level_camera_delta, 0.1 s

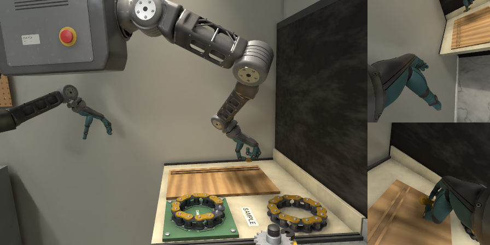R 260 375 1033, 2 100 1, 100 -2 -8, 8, tips 17 31 107, 18 63 108, 7 45 63, -10 43 56. L -410 247 1131, 1 100 -1, -80 0 -61, 96, tips 15 12 123, 21 -106 124, 4 -106 125, -13 -107 122. Base. Camera 456, -1 18 98, 100 5 0

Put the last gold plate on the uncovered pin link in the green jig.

R470500443500507500492t500509496i501492496m500500500r500500500 L500500500t500500500i500500500m500500500r500500500 B500500500
